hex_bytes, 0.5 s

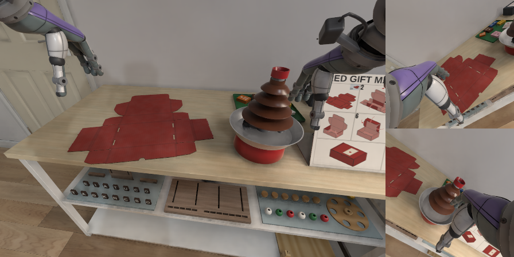R 242 185 322, 0 100 0, 13 0 99, 96, tips 15 -12 123, 21 106 124, 4 106 125, -13 107 122. L -241 131 355, 0 100 0, -13 0 -99, 96, tips 15 12 123, 21 -106 124, 4 -106 125, -13 -107 122. Base. Camera 1197, 0 60 80, 100 0 0

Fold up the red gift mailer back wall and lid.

800800800800800800000800800800800800800800800800800800800800800800800800800000800800800800800800800800800800800800908BFC7FF
